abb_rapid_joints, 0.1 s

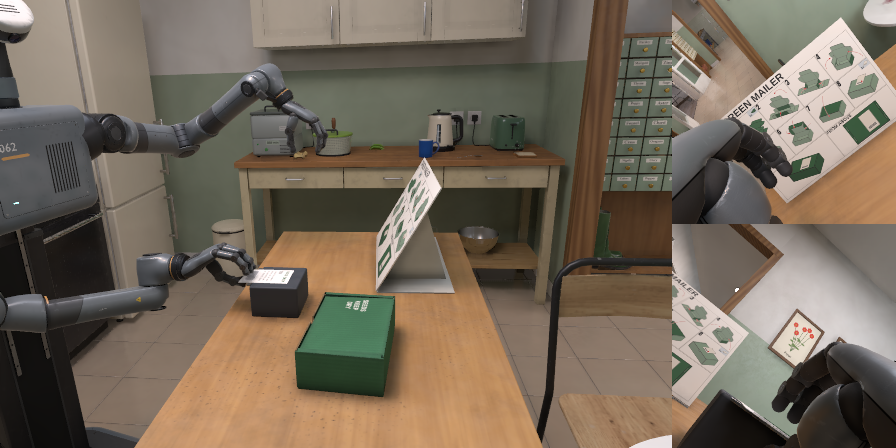R joints 9 1 -59 78 -96 -50 105, 500 165 80, 83 18 -53, 52 10 85, 30, tips 17 24 123, 26 70 125, 6 70 124, -15 71 121. L joints 0 76 26 109 67 -86 25, 506 532 322, 0 0 -100, -97 -26 0, 56, tips 17 -10 123, 27 -83 124, 6 -83 124, -16 -83 121. Torso joints 653. Base. Camera 1083 -732 522, -35 89 -30, 94 35 -3
T_ROB_R: MoveAbsJ [9.0,0.8,-59.3,78.2,-95.7,-50.3,105.5], vmax, fine, tool0;
T_ROB_R: g_MoveTo 29.9;
T_ROB_R: Set_thumb [16.6,23.5,123.2];
T_ROB_R: Set_index [25.6,69.8,124.9];
T_ROB_R: Set_middle [5.6,70.0,124.4];
T_ROB_R: Set_ring [-14.7,70.5,121.0];
T_ROB_L: MoveAbsJ [-0.2,76.1,26.2,108.9,67.2,-85.6,25.3], vmax, fine, tool0;
T_ROB_L: g_MoveTo 56.2;
T_ROB_L: Set_thumb [16.9,-10.4,123.4];
T_ROB_L: Set_index [26.9,-83.1,124.4];
T_ROB_L: Set_middle [5.6,-83.0,124.2];
T_ROB_L: Set_ring [-15.8,-83.3,120.9];
Set_torso [652.8];
Set_base [0.0,0.0,0.0];

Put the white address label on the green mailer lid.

T_ROB_R: MoveAbsJ [9.9,0.4,-58.8,77.1,-95.4,-49.9,105.9], vmax, fine, tool0;
T_ROB_R: g_MoveTo 30.3;
T_ROB_R: Set_thumb [16.4,23.1,123.0];
T_ROB_R: Set_index [25.2,70.1,124.5];
T_ROB_R: Set_middle [5.6,70.2,124.4];
T_ROB_R: Set_ring [-15.1,70.4,121.1];
T_ROB_L: g_MoveTo 56.4;
T_ROB_L: Set_thumb [17.0,-10.5,123.5];
T_ROB_L: Set_index [27.2,-83.7,124.4];
T_ROB_L: Set_middle [5.6,-82.5,124.1];
T_ROB_L: Set_ring [-16.1,-83.7,120.7];
Set_base [0.2,0.0,0.0];
